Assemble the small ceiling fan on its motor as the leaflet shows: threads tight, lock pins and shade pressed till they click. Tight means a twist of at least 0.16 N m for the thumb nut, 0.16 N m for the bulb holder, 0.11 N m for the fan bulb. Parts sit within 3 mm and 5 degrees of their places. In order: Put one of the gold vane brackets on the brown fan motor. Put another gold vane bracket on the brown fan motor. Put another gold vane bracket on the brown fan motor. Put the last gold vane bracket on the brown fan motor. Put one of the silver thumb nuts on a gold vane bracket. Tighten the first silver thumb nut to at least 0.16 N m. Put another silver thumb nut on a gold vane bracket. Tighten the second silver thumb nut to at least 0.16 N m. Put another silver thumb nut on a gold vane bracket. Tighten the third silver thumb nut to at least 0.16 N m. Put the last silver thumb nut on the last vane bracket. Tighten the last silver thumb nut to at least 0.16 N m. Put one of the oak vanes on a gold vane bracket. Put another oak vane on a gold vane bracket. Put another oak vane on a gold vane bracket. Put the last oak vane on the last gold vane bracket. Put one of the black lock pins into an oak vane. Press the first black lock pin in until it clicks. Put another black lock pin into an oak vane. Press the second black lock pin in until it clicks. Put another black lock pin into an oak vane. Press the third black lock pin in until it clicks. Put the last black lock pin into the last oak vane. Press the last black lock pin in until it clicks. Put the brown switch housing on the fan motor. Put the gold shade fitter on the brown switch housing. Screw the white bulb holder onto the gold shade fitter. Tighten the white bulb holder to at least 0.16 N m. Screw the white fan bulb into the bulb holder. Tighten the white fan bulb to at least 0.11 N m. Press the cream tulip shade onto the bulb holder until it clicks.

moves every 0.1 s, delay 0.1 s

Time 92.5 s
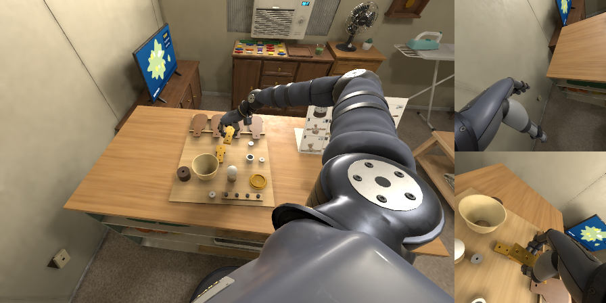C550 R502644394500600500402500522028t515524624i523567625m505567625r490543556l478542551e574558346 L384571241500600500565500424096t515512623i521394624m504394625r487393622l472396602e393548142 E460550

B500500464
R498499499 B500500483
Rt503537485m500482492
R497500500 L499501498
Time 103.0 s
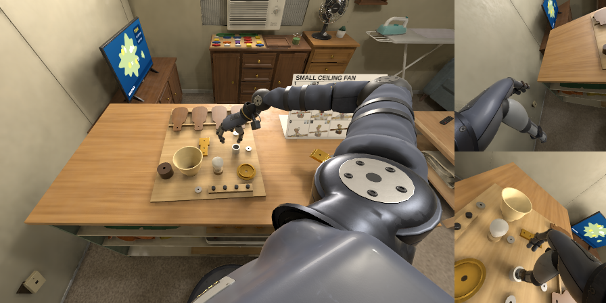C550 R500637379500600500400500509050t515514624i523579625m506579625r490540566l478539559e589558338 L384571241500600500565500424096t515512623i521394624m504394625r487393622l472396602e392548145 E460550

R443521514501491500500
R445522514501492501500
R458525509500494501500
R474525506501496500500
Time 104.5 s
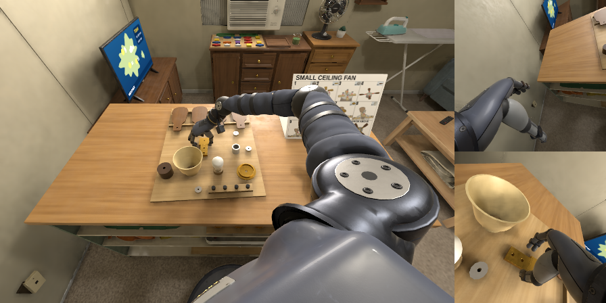C550 R471650385500600500400500494050t515514624i523579625m506579625r490540566l478539559e556571350 L384571241500600500565500424096t515512623i521394624m504394625r487393622l472396602e392548145 E460550

R503507503
R502512502
R501515500
R500512499
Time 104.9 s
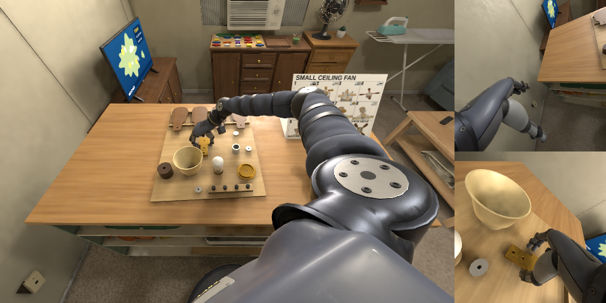C550 R472653386500600500400500494050t515514624i523579625m506579625r490540566l478539559e555573350 L384571241500600500565500424096t515512623i521394624m504394625r487393622l472396602e392548145 E460550

hold
hold
Rt500505500i500496500m500496500
Rt500506500i500495500m500495500
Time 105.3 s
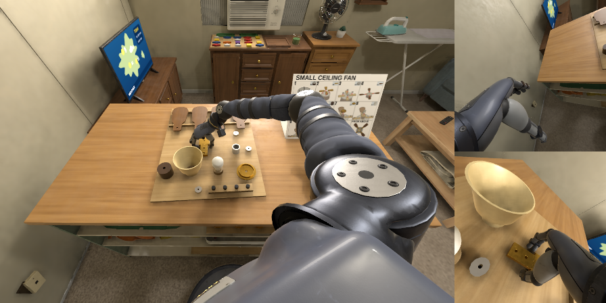C550 R472656386500600500400500494050t515514624i523579625m506579625r490540566l478539559e554574350 L384571241500600500565500424096t515512623i521394624m504394625r487393622l472396602e392548145 E460550

Ri500495500m500495500
Rt500504500i500495500m500495500
Rt500503500i500495500m500495500
Rt500503500i500495500m500495500
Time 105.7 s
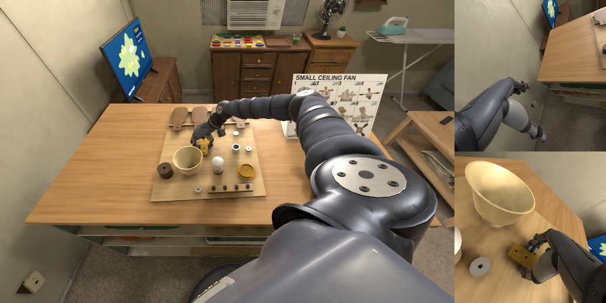C550 R472656386500600500400500494037t515520624i523572626m506572625r490540566l478539559e554574350 L384571241500600500565500424096t515512623i521394624m504394625r487393622l472396602e392548145 E460550

Rt500503500i500495500m500495500
Rt500504500i500494500m500495500
Rt500501500i500499500m500499500
Rt501515497i499493498m500494497r500500499l501500499
Rt503529491i498487496m499488495r500500497l501500497
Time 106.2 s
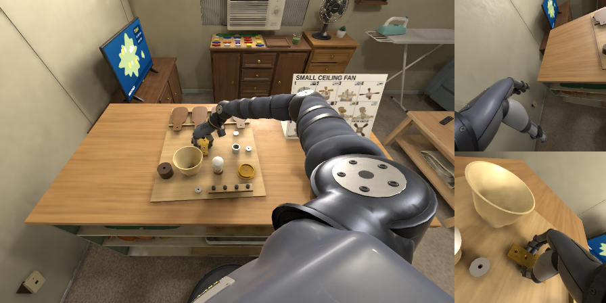C550 R472656386500600500400500494031t515522624i524568626m506568626r490540566l478539559e554574350 L384571241500600500565500424096t515512623i521394624m504394625r487393622l472396602e392548145 E460550

Rt504538485i498482493m499483492
Rt504536486i498482494r500500497l501500497
Rt504536485i498480493m499481492r500500497l501500498
Rl501500498
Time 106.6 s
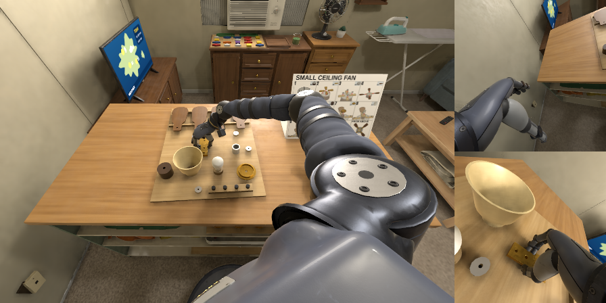C550 R472656386500600500400500494028t515525624i524567625m506567625r490540562l479539556e554574350 L384571241500600500565500424096t515512623i521394624m504394625r487393622l472396602e392548145 E460550

Rr500500497l500500498
hold
R500499500r500501497l500500498
R500493500
R500488500e503490502
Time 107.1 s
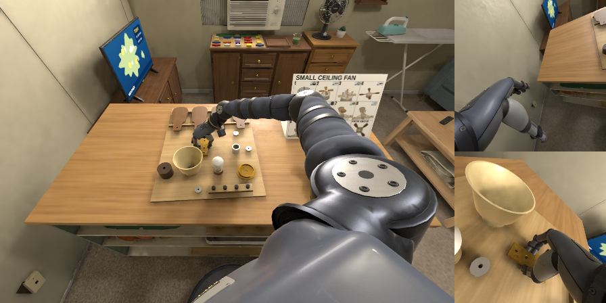C550 R472656386500600500400500494028t515525624i524567625m505567625r490540559l479539553e554574350 L384571241500600500565500424096t515512623i521394624m504394625r487393622l472396602e392548145 E460550

R500491500r499501499l500501499e503492501
Re500497501 L500501499
R500500500
Rr500501499l500501499
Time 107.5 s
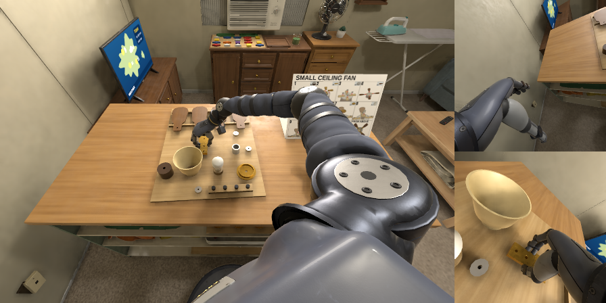C550 R472652386500600500400500494028t515525624i524567625m505567625r490542557l479540552e555572350 L384571240500600500565500424096t515512623i521394624m504394625r487393622l472396602e392548145 E460550

hold
hold
R500498500 L500499499
R500492500e500491500 L500492500e499493501
R500484500e500482500 L500484500e499484501
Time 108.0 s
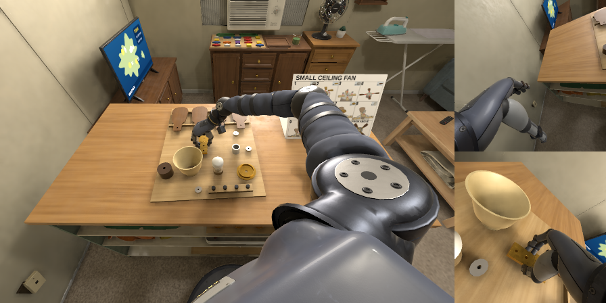C550 R472652386500600500400500494028t515525624i524567625m505567625r490542556l478541551e555572350 L384571240500600500565500424096t515512623i521394624m504394625r487393622l472396602e392548145 E460550

R500477500e501477500 L501478500e499479501
R501474499e502476500 L501475499e498480503
R501476500e501476500 L500476499e498480502
R500479500e500477500 L500479500e500478500
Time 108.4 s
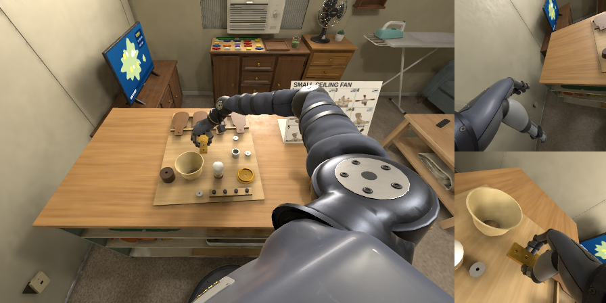C550 R472650386500600500400500494028t515525624i524567625m505567625r490542556l478541551e556572350 L384569240500600500565500424096t515512623i521394624m504394625r487393622l472396602e391550146 E460550

R500484500e498480500 L500484500e502476498
R500491500e498487500 L500492500e503482497
Rt503536486m500482493r500501499l500501500e499495500
hold
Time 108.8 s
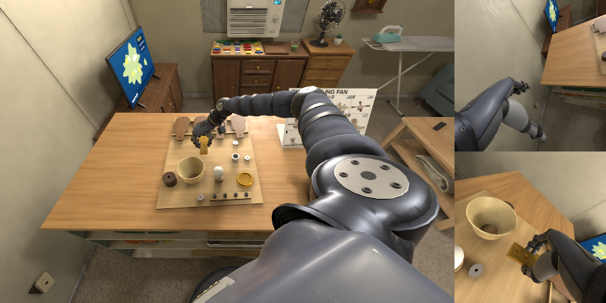C550 R472653386500600500400500494028t515525624i524567625m506567625r490542556l478541551e555572350 L384572241500600500565500424096t515512623i521394624m504394625r487393622l472396602e392548145 E460550

hold
hold
R502498499
R511491495500505500500
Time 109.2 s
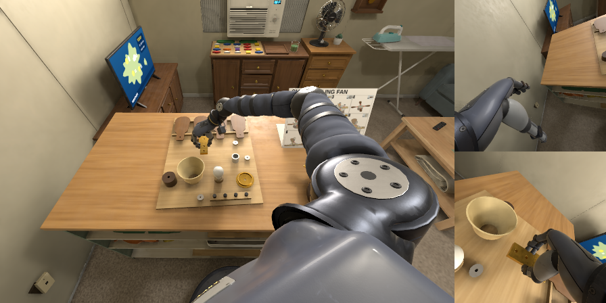C550 R472652386500600500400500494028t515525624i524567625m507568625r490543556l478542551e555572350 L384571240500600500565500424096t515512623i521394624m504394625r487393622l472396602e392548145 E460550

R523484490500510500500
R539482484500516501500
R551484478500521500500
R556486476500524500500
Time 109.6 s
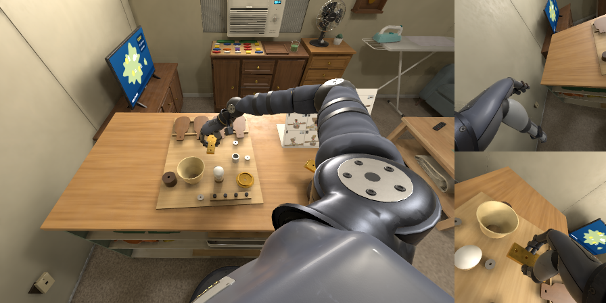C550 R485646381500600501401500512028t514525624i524567625m507568625r490543556l478542551e569565348 L384571241500600500565500424096t515512623i521394624m504394625r487393622l472396602e392548145 E460550

R556487479499525501500
R556489494499526501500
R556491510499526500500
R557492517499524500500
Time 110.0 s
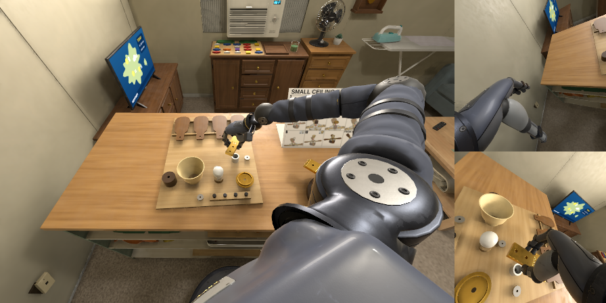C550 R509640376499600501412499548028t514525624i524567625m507568625r490543556l478542551e593557335 L384571241500600500565500424096t515512623i521394624m504394625r487393622l472396602e392548145 E460550

R560493516499523499500
R561493511500522499500e528491468
R561493506500520500500e527494464 Le499502501
R562494502500519500500e525495463
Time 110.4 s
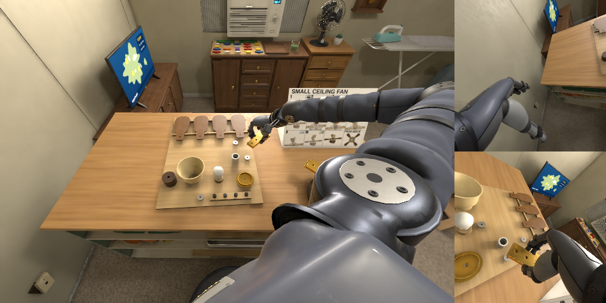C550 R535636382500600500434500575028t514525624i524567625m507568625r490543556l478542551e606552321 L384571240500600500565500424096t515512623i521394624m504394625r487393622l472396602e392548145 E460550

R562495498500519500500
R561496494500518499500
R561496490500518499500t505536486m499481492
R560495486500517499500e515494458
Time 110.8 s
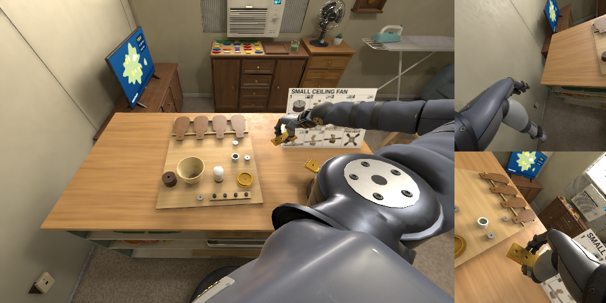C550 R562634381499600500457499590028t514525624i524567625m507568625r490543556l478542551e616550305 L384571241500600500565500424096t515512623i521394624m504394625r487393622l472396602e392548145 E460550

R559496482500517500500
R558496478500517500500
R557496474500517500500e507492457
R554496470500518500500e505494454
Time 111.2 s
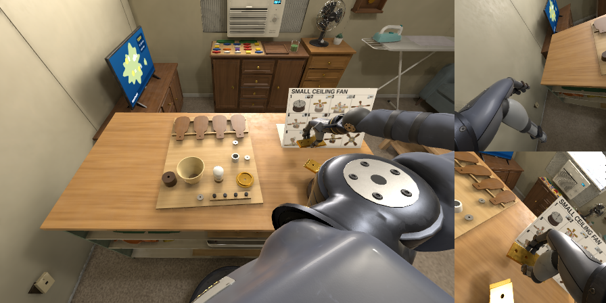C550 R588632373499600500482499598028t515525624i524567625m507567625r490543556l478542551e621546287 L384571241500600500565500424096t515512623i521394624m504394625r487393622l472396602e392548145 E460550

R550496465500518500500e502496452
R546496459500518499500e499498448 L500501499
R541496456499519499500e496492451
R533497457499518500500e493483463
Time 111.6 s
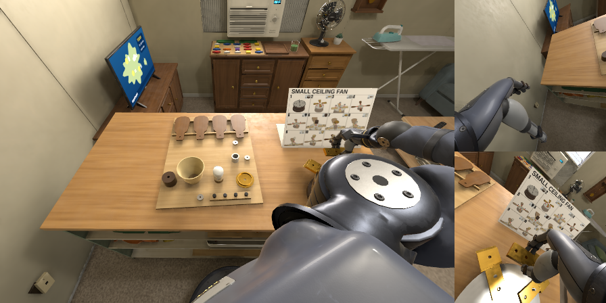C550 R610630357500600501509499600028t515525624i524567625m507567625r490543556l478542551e622545265 L384571240500600500565500424096t515512623i521394624m504394625r487393622l472396602e392548145 E460550

R526498461500517500500e491472475
R523499464500516499500e490458493
R519499467500516499500e488448508
R515500468500515500500e487451515
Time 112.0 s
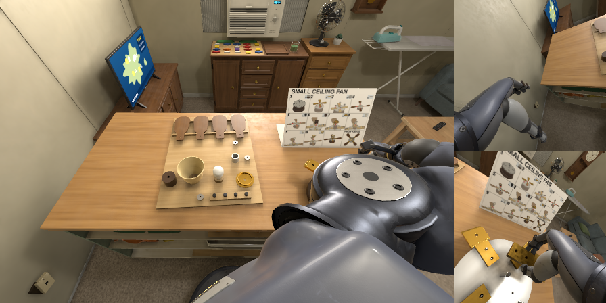C550 R622629340501600501534499594028t515525624i524567625m507567625r490543556l478542551e619533254 L384571240500600500565500424096t515512623i521394624m504394625r487393622l472396602e392548145 E460550

R513500469500515501500e487460516
R514504464500518501500e489470514
R514511457500523500500e493482509
R510517466500519500500e500497508
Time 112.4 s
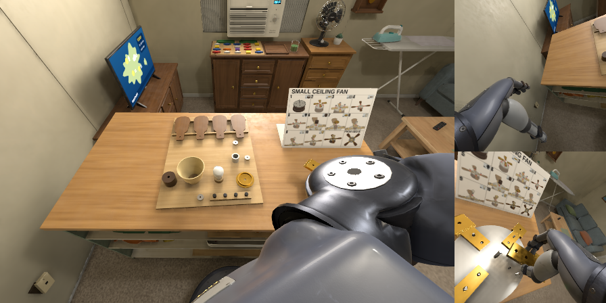C550 R628630324500600501557499582028t515525624i524567625m507567625r490543556l478542551e614516260 L384571240500600500565500424096t515512623i521394624m504394625r487393622l472396602e392548145 E460550

R505523485500509500500e507510511
R502522498e508514512
R500516502t505537485e505510507
R500508501e502505503
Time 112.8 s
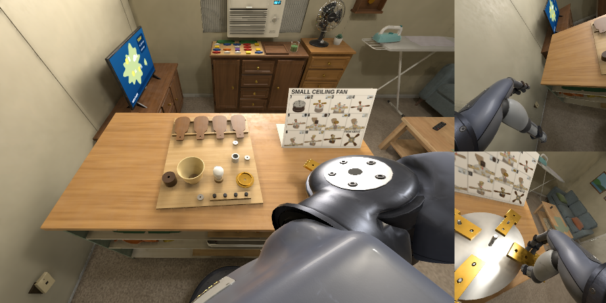C550 R630638318500600501567499574028t515525624i524567625m507567625r490543556l478542551e616519263 L384571240500600500565500424096t515512623i521394624m504394625r487393622l472396602e392548145 E460550

hold
hold
hold
hold
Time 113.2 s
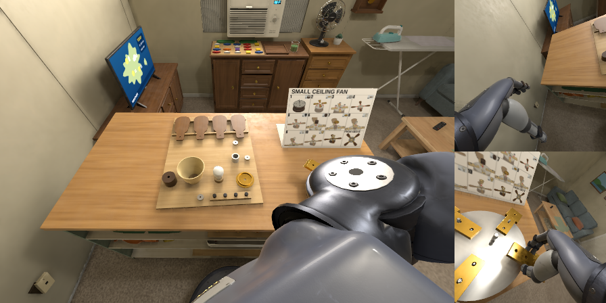C550 R630639318501600501567499574028t516525624i524567625m507567625r490543556l478542551e616520264 L384571240500600500565500424096t515512623i521394624m504394625r487393622l472396602e392548145 E460550

hold
hold
R499501500
R499505501499500500500
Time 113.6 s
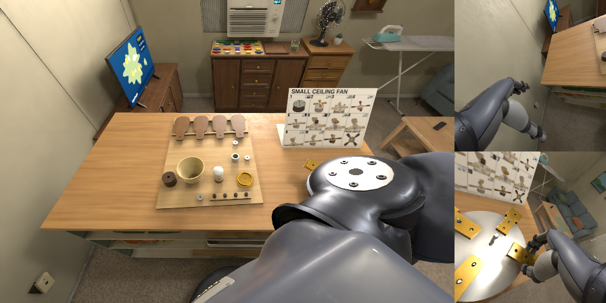C550 R630639318500600500567499574028t516525624i524567625m507567625r490543556l478542551e616520264 L384571240500600500565500424096t515512623i521394624m504394625r487393622l472396602e392548145 E460550

R500509502498501500500
R500513502498501500500
R500515501
R500516500
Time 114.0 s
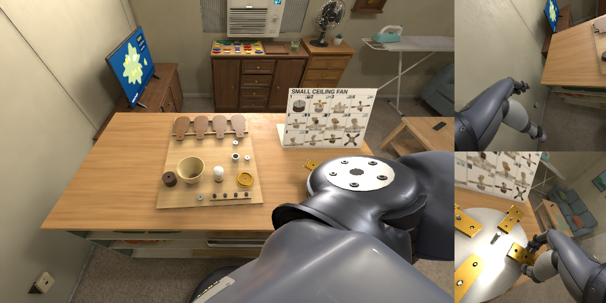C550 R630643319500600498568501574028t515525624i524567625m507567625r490543556l478542551e618523267 L384571240500600500565500424096t515512623i521394624m504394625r487393622l472396602e392548145 E460550

R500514500
R500509500
hold
hold
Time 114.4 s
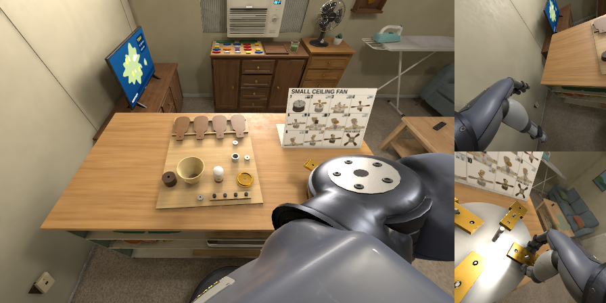C550 R630648319500600498567501574028t516524624i524567625m507567625r490543556l478542551e619528268 L384571240500600500565500424096t515512623i521394624m504394625r487393622l472396602e392548145 E460550

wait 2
Rt504529490i498485495m499486494
Rt501510498i499495499m500495499
Rt500499500i500501500m500501500
Rt500498500i500502500m500502500
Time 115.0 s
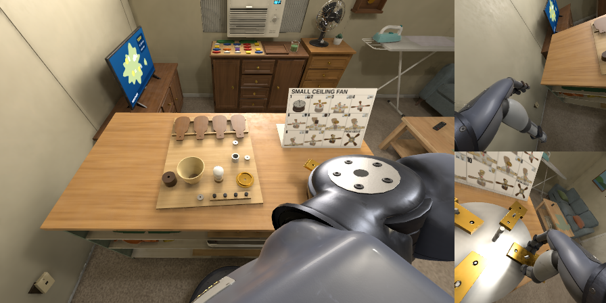C550 R630648319501600498568501574029t516523624i524567625m507568626r490543556l478542551e619528268 L384571240500600500565500424096t515512623i521394624m504394625r487393622l472396602e392548145 E460550

Rt500498500i500503500m500503500
Rt500497500i500504500m500504500
Rt500493500i500509500m500509500r500498504l501498502
Rt500495500i500510500m499509500l500499503
R500502500t500498500i500509500r500498507l501498506
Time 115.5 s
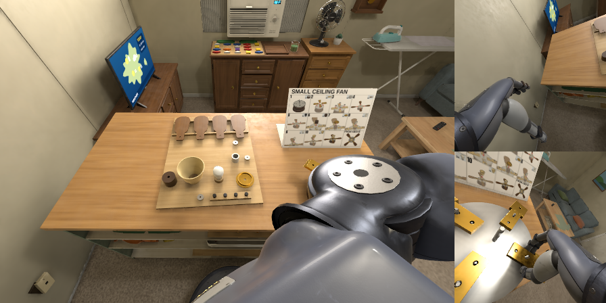C550 R630648319500600498568501574039t516519624i524573625m507573625r490543556l478541551e619528268 L384571240500600500565500424096t515512623i521394624m504394625r487393622l472396602e392548145 E460550

Rr500500504l500499504
R500499500t500504500i500498500m500497500r500499506l501499505
R500485501500498500500i500496500m500495500
R499470503500495500500i500495500
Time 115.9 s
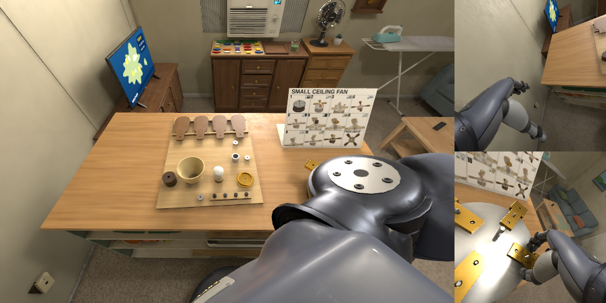C550 R630648319500600498568501574047t516517624i524580625m506578625r490541563l478539557e619528268 L384571240500600500565500424096t515512623i521394624m504394625r487393622l472396602e392548145 E460550

R494465511500483500500i499500500m500499500
R488468519500471500500t500506499i499497500m500498499r500500499
R484477523500465500500t499500500i500498500m500499500r500501500
R482487523500462501500t500504500i500497500m500497500r500500499
